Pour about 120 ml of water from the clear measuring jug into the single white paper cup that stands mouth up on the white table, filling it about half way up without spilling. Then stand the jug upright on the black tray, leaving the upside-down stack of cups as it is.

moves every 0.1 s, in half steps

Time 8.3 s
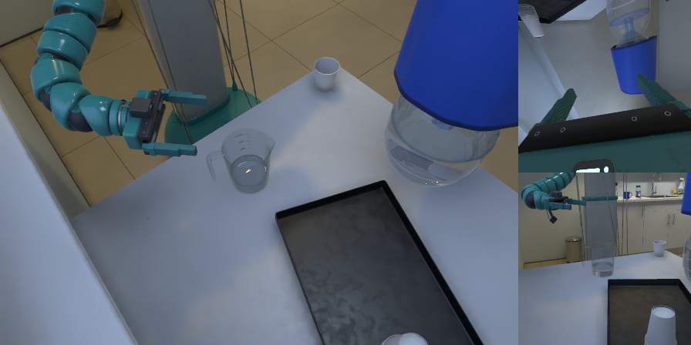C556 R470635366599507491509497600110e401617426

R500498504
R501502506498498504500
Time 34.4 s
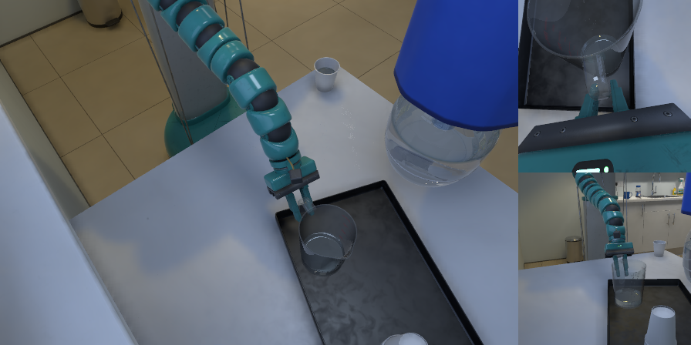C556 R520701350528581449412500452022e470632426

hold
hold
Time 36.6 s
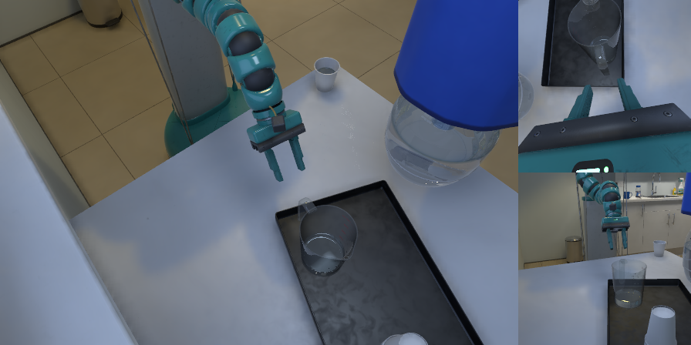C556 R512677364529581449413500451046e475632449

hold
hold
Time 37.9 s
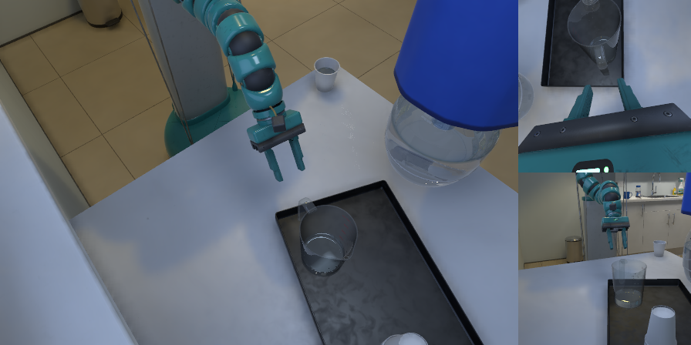C556 R512677364528581449412500452046e475632449

done
